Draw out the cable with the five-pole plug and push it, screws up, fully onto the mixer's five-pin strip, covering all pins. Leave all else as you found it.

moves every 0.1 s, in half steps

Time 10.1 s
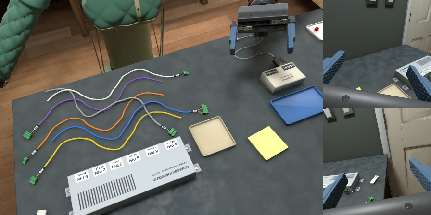C556 R380608320550507413413499450110e308700434 L550601354477507403405522524110e642631499

R499498502 L499498502
L491500501501496503500
L480504498507490504494
L463510492512482508500
L447514490517476512489
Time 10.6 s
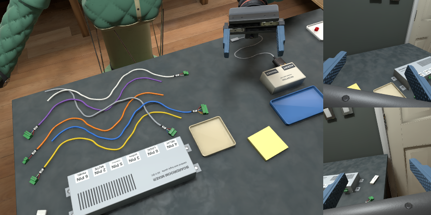C556 R380608320549507413413499450110e308700434 L545603353486512402403516516099e640635491

R497498501 L438518489521470513500
L434518490523468514494
L436520490523468514500
L504500501500500500500
R499496502 L505504497
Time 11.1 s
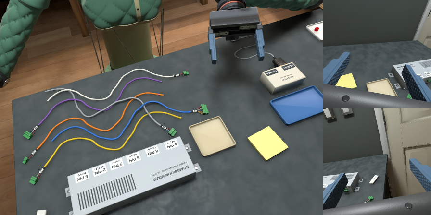C556 R378608320549507413413499451110e308700434 L538606351498521402401510504093e634641473

hold
R504498499 L500498500
R504498499 L501500503
L502500501
L502498501e501490498
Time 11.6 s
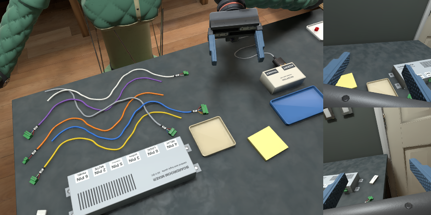C556 R379608319549507413413499450110e308700434 L538606351498521402401510504093e634641473

Le504478499
Le506474502
R498496506
R498494506
R501496504
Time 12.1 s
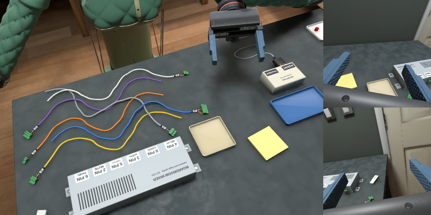C556 R379608320550507413413499450110e307700434 L538606351498521402401510504093e635637474

hold
R499498502
L499498502
L496500501501500503500
L491506495505500506500e495500484
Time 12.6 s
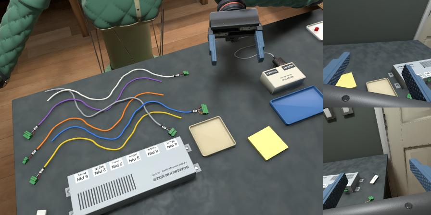C556 R379608320549507413413499450110e308700434 L538606351498522402400509504093e635637473

L485514487509498511500e492498472
L478520483512498514500e489496463
L469526480515498517500e485494453
L463530478517498520500e483492448
L456534474520496523500e477488438
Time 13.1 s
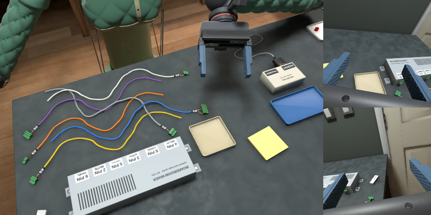C556 R379608319549507413413499450110e308700434 L531613345496534406400494502093e632635464

L450540474524494524500e473484431
L443542474528492524500e471474424
L440544477531490522500e468468421
L439544481531488522500e464466422
L436544484531486520500e462462421
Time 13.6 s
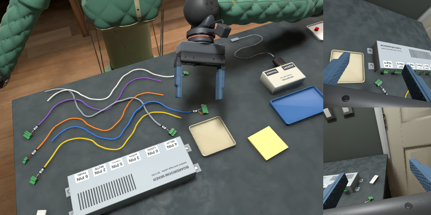C556 R379608319549507413413499450110e308700434 L515625339495556417404474489093e625628445

L437544487533484516500e455450417
L438544489534482513500e452448418
L441542494532478510500e448440419
L448540498532476506500e448436425
L455536503529472503500e443428428
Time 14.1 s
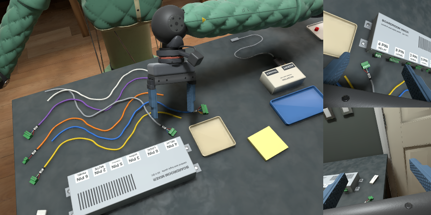C556 R379608319549507413413499450110e307700434 L500637336503577436411473463093e613613425

Re503498499 L463528505526472498500e443430434
L470524507525470495500e443428440
L479520508521470494500e441434446
L485514508518470491500e445432454
L491510510514472490500e446436460
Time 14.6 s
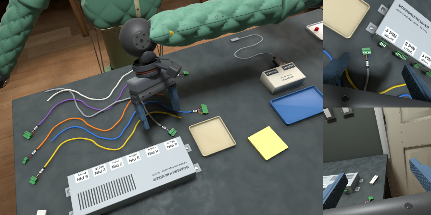C556 R379608320549507413413499450110e308700434 L493644337523586455424487436093e598594411

L495506509512472489500e448442465
L498500508510474488500e453444470
L502496507506476487500e454452473
L505498506504480489500e461466477
L505496506502484492500e469470484
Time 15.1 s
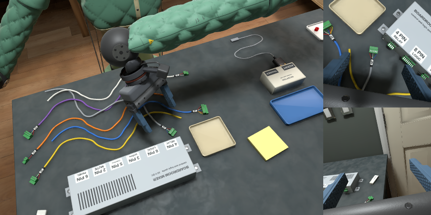C556 R379608319549507413413499450110e308700434 L493644338540586467439498421093e587580405

L503494505502488494500
L503496503501492496500e482490490
L501496503501496498500
L501496503
hold
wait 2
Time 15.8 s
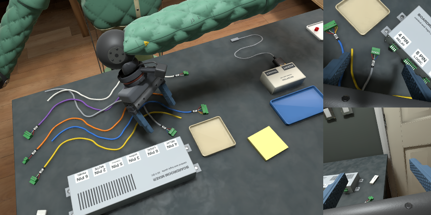C556 R379608320549507413413499450110e308700434 L493644339543585470443500418093e584575404

hold
L503496505
L503494505
hold
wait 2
L507506498500500500460
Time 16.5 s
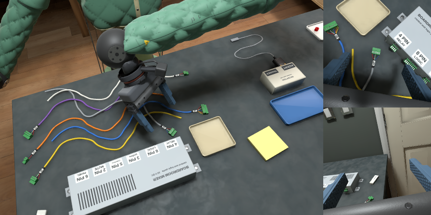C556 R379608320549507413413499450110e308700434 L494644339543585470443500418093e584575404

L514516494500500500460
L519524491500500500460
L519526491500500500460
R501496503 L518530491500500500473
L517532493
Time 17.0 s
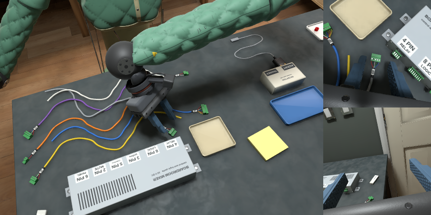C556 R379608320549507413413499450110e308700434 L498651336544585470443500418034e586579404

L514530496
L511526497
L506522500
L504518501500500500492
L502512501
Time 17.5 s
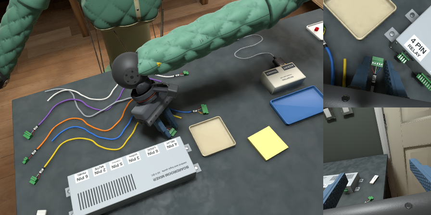C556 R379608319549507413413499450110e308700434 L500658335544585470443501418026e587584404

L502508501e494506494
L501504503e497500497
L501504503500500500474e497504497
hold
hold
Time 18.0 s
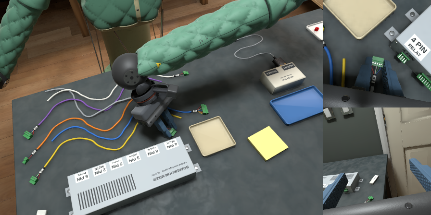C556 R379608319549507413413499450110e308700434 L500658335544585470443500418019e587583404

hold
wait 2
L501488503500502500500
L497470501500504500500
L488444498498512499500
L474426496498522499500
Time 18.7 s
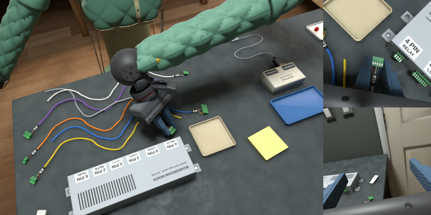C556 R379608319549507413413499450110e307700433 L499653335543585468439500420019e587580405

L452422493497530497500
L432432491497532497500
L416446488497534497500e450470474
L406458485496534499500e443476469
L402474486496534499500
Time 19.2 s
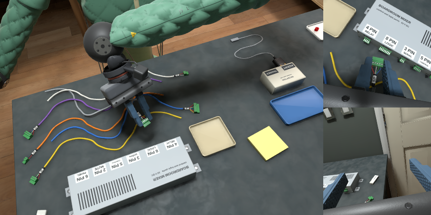C556 R379608319549507413413499450110e308700434 L480637332533583454419500441019e578571401

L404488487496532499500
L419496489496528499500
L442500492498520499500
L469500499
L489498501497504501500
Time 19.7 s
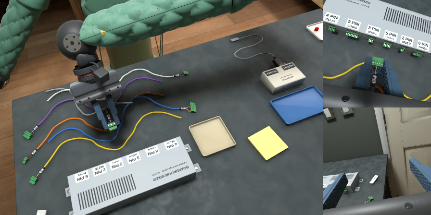C556 R379608319549507413413499450110e308700433 L462637329524581447409501459019e567571395

R501496503
L503496503500500500500
hold
hold
L502500501
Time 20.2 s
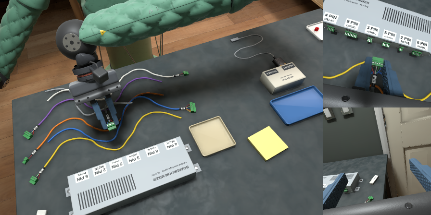C556 R379608319549507413413499450110e307700434 L462637329524581447409500459019e567571395

L499516497496502499500
L495536490490504497500
L491552482487504496500e477528480
L493558475485506493500e475530480
L496550472485506493500e478528483
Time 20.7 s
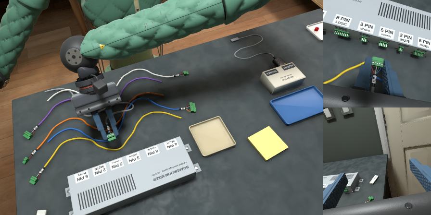C556 R379608319549507413413499450110e308700434 L460647325525576440407500462019e564575393

L503538471489504496500
L506522475490502497500
L507510479492502498500
hold
L503500499
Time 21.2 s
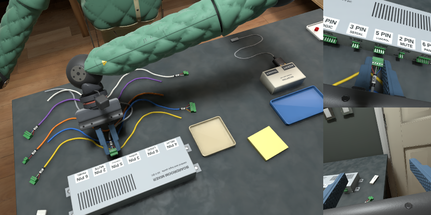C556 R379608319549507413413499450110e308700434 L461653319525570434407500464019e562578391

hold
hold
L503494497
L504494493502500501500
L504494493
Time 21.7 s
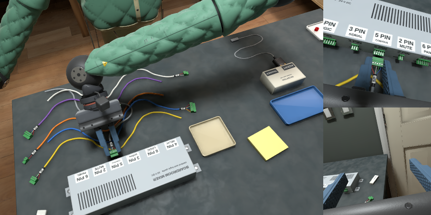C556 R379608319549507413413499450110e308700434 L461653317525571434407500464019e563578391

L504496495
L504496495
L503496497
L503496497
L503498497
